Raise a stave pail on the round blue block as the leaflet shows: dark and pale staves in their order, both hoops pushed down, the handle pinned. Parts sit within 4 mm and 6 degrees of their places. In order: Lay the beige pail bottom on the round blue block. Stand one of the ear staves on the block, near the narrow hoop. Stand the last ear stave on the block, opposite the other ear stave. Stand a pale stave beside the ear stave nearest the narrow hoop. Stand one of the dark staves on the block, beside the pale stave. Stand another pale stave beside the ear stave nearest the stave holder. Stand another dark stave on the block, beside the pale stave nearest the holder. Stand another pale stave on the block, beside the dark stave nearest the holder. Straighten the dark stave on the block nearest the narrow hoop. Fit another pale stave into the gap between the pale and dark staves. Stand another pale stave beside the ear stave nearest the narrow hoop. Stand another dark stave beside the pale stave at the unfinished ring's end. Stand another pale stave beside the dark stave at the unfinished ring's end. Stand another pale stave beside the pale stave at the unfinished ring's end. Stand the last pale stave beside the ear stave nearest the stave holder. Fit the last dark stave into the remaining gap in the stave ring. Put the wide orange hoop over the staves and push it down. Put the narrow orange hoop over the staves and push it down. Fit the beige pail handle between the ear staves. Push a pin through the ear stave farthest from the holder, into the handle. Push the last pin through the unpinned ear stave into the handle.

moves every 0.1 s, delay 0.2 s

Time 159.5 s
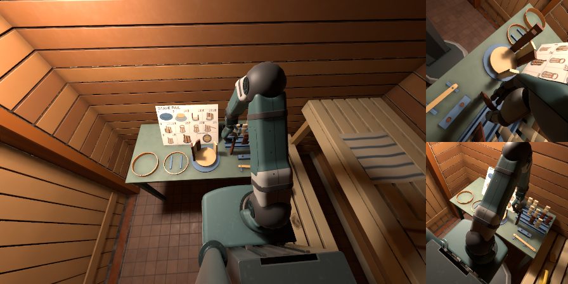C558 R535690373560580504420560497021t515529625i524565626m506565625e534556327 E496558

Rt500505500i500494500m500495500
Rt500500499i500499500m500495500
Rt500506498i499497499m500498499
Rt501511497i499495498m500497498
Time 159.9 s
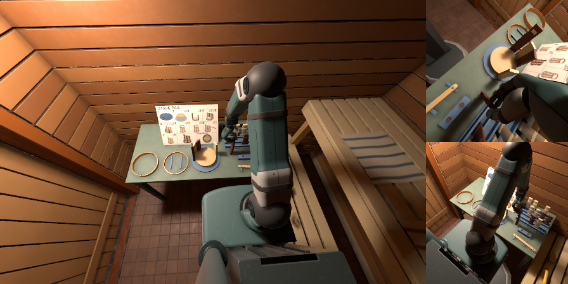C558 R535689373560580504420560497014t515531625i524560626m506561626e534556327 E496558

Rt501515495i499493497m500496497
Rt501513496
Ri499494498m499495498
Rt501508498
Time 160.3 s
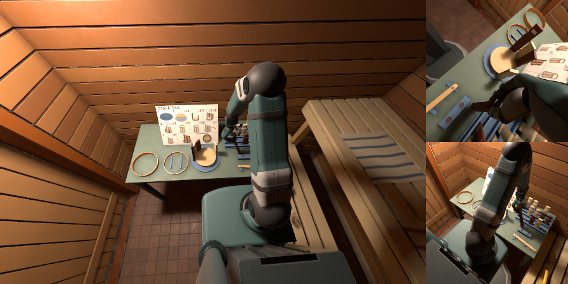C558 R535690373560580504420560497006t515537623i524558625m507559625e534556327 E496558

hold
Rm500495498
R501499500
R501492500
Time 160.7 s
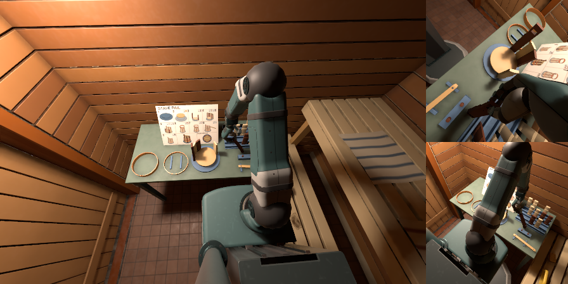C558 R535690373560580504420560497006t515537624i524558625m506559624e534556327 E496558

R499484500
R495475499500499500500
R491466500500497500500
R489458500500497500500
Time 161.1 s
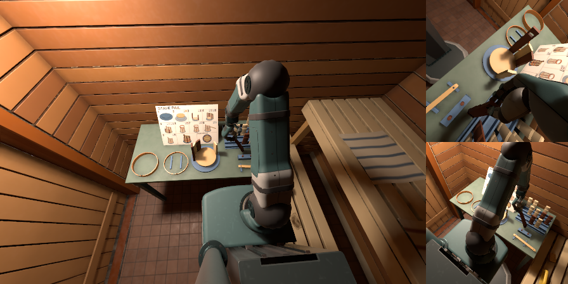C558 R535685373560580504420560497006t515537624i524558625m506558624e535554325 E496558

R489451500500497500500
R494444500
R498439500
R500439500
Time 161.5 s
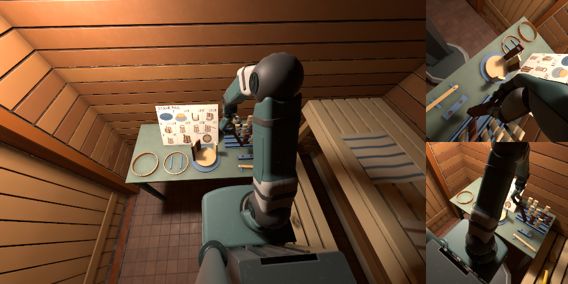C558 R530665373560580508420560494006t515537624i524558625m506558624e535545314 E496558

R501444500499502500500
R501458500499512500500
R502476500499524500500
R504489501499538500500
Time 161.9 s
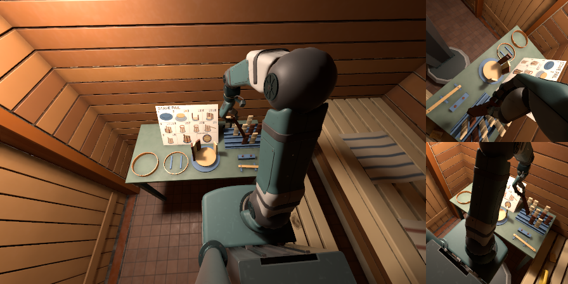C558 R530640373560580506420560496006t515537624i524558625m506558624e537537300 E496558

R505497500499550501500
R507500498499556501500
R507500498499557500500
R508500497499558500500
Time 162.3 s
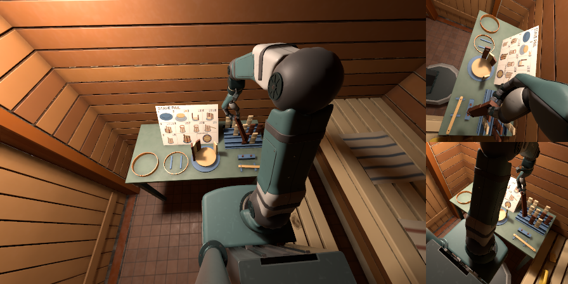C558 R532635370551580469432560544006t515537624i524558625m506558624e539536299 E496558

R508500496500558500500
R509500494500558500500
R509500493500558500500
R508500492500557500500
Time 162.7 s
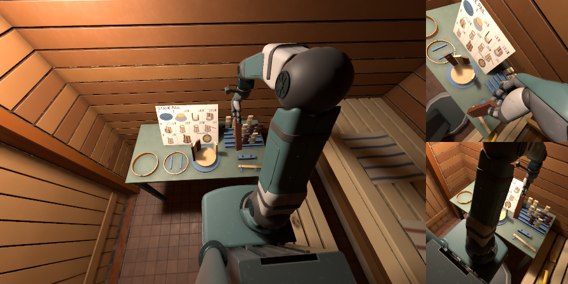C558 R533635368507580440490560579006t515537624i524558625m506558624e542536298 E496558

R508500491499556500500
R507499490499555500500
R506500490500554499500
R505501490500550499500
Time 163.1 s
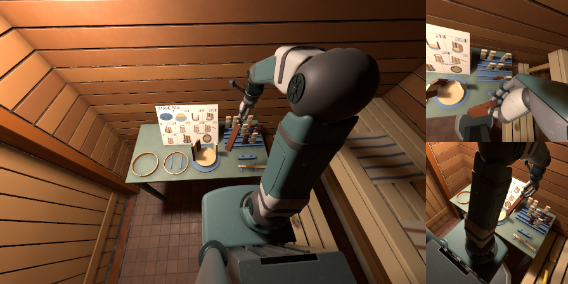C558 R535636365459580455554561558006t515537624i524558625m506558624e544533292 E496558

R504505491499543499500
R504519495499529500500
R504535498500515500500
R504550500500506500500
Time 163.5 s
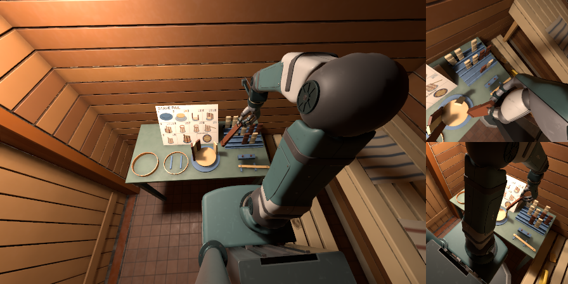C558 R537637362440580492579560509006t515537624i524558625m506558624e545531285 E496558

R504559500500502500500
R504562500500501500500
R504562500500501500500
R504558500500501500500
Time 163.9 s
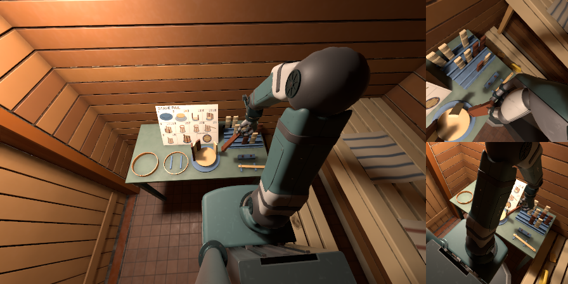C558 R539660362440580497580560501006t515537624i524558625m506558624e545535297 E496558

R504552500501501500500
R503539500501501500500
R502524499
R501511500
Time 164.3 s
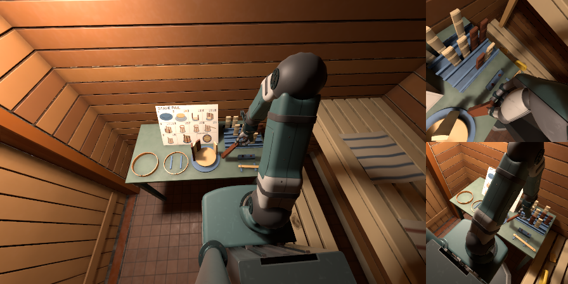C558 R540685362440580498580560500006t515537624i524558625m506558624e547546316 E496558

hold
R500500500
hold
R499499500
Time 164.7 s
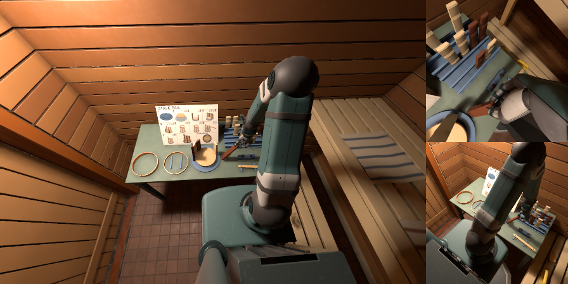C558 R541689362440580498580560500006t515537624i524558625m506558624e547550321 E496558

R495498500500502500500
R490496501501503500500
R485496502
R483498502
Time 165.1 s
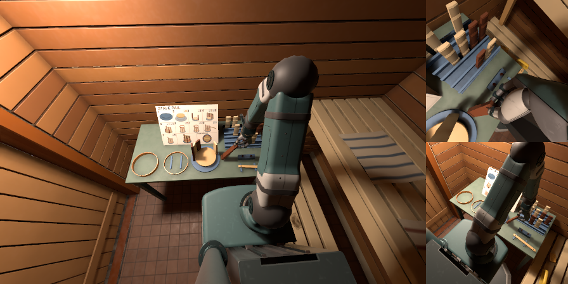C558 R539688362440580500580560498006t515537624i524558625m506558624e546550321 E496558

R486502502500499500500t500510497m500495498
R490505501500498500500
R494505501500498500500
R496505501t500507498i499496499m500496499
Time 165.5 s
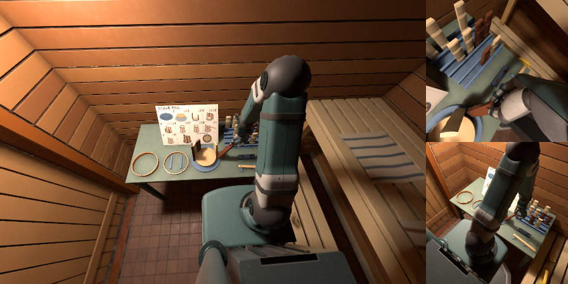C558 R532689363440580500580560499006t515537624i524558625m507558624e542550321 E496558

R498503500500499500500t500502499i500499499m500499499
R500501500t500499500i500501500m500501500
Rt500497500i500503500m500503500
Ri500503500m500503500
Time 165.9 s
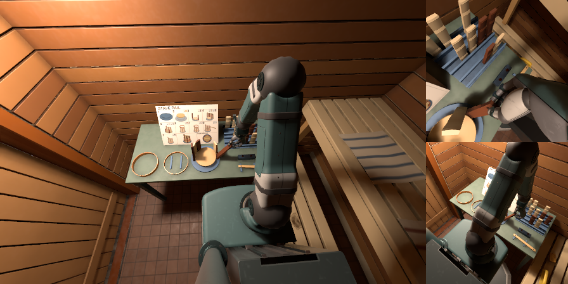C558 R531690363440580499580560501007t515536624i524558625m507559624e541551322 E496558

hold
Rt500498500i500502500
Rt500497500
R499500500m500501501
R496499500i500501501
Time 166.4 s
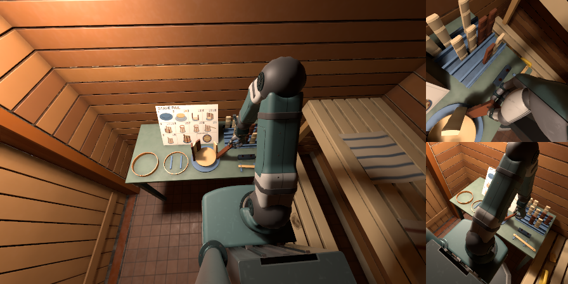C558 R531690363440580499580560501014t515533624i524561625m507562624e541551322 E496558

R492497499
R489496499
R486495499
R484495500
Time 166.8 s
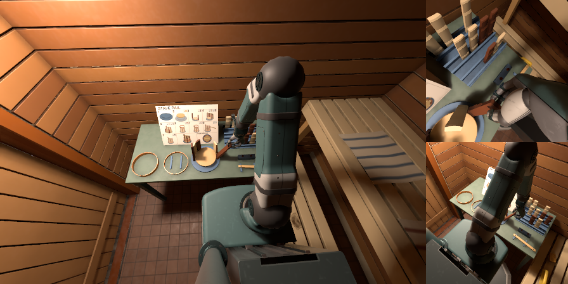C558 R529689363440580499580560501017t514531624i524563626m507563625e540551322 E496558

R483496499
R483496499
R483497499
R483497499
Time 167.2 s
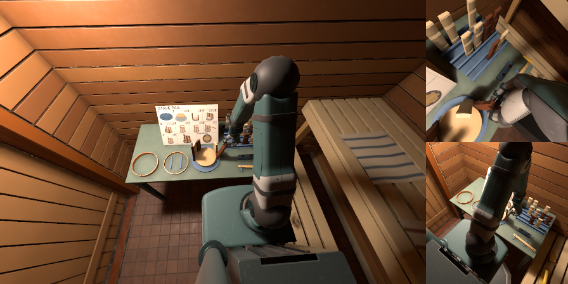C558 R521687363440580499580560501017t514531624i524563626m507563625e536549320 E496558

R484498499
R485499499
R487500500
R489500500
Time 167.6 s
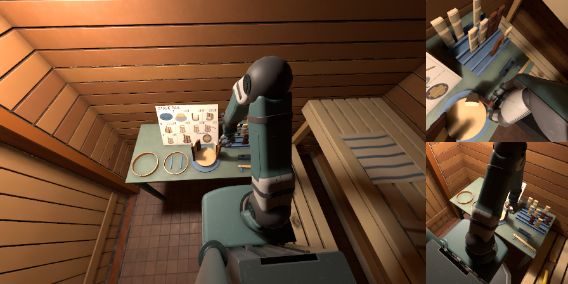C558 R514686362440580499580560501017t514531624i524563626m507563625e532549319 E496558

R491500500t501494501i500506500m500506500
R494500500
hold
Rt500498500
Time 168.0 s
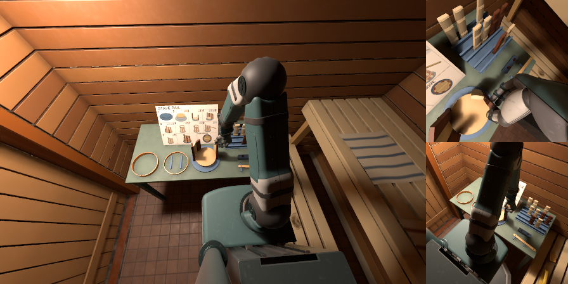C558 R509686362440580499580560501022t515529624i524565626m507566625e530549318 E496558

hold
hold
hold
hold
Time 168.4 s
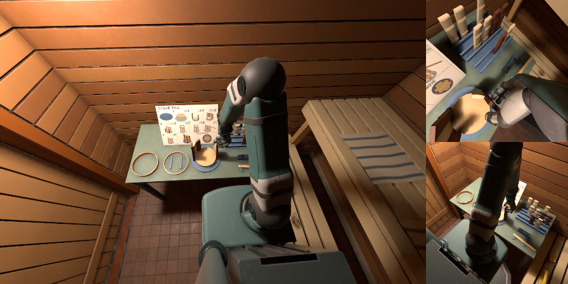C558 R509686362440580499580560501028t515525625i524569626m507569625e529549318 E496558

R500493500
R500484500
R500471499
R501463500t500499500i500501500
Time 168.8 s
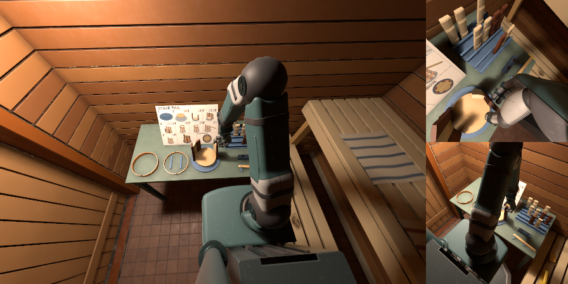C558 R509684362440580499580560501028t515525624i524569626m507569625e529549317 E496558

R506468503499503500500
R512478507499508500500
R525489515497515499500
R537496522496522499500
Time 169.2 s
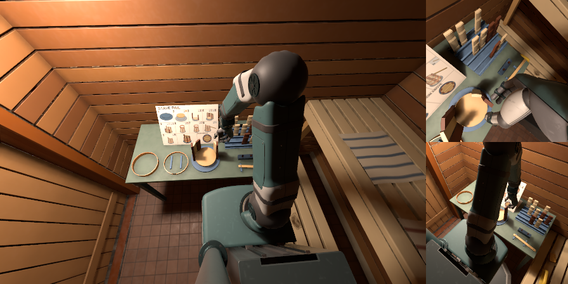C558 R511671363440580501580560497029t515525624i524569626m507569625e533542309 E496558

R545500527495527499500
R547501529495528498500
R548501529495528498500
R547500529495528498500
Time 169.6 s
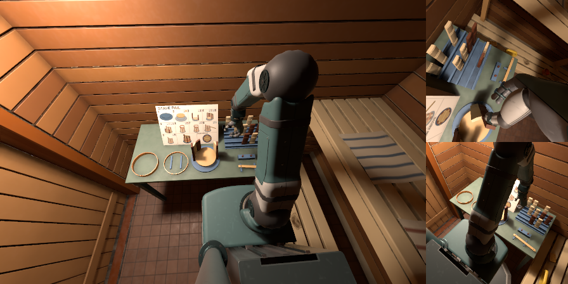C558 R528669374445582516575557467030t515525624i524570626m507569625e539543311 E496558

R547500530495527498500
R547500530495527498500
R546500530495526498500
R546500531495525498500
